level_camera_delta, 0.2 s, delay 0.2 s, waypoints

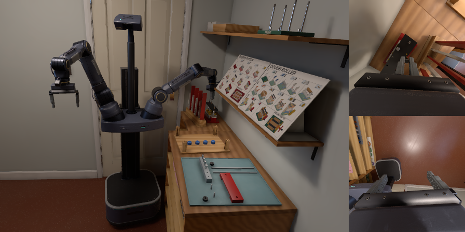R -570 423 1125, 0 100 0, -96 0 -29, 110. L 381 550 1886, 10 99 -14, -80 0 -60, 12. Base. Camera 772, 2 37 93, 100 -7 0

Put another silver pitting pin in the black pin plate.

R500500499 L501522500500500500496 B500500500
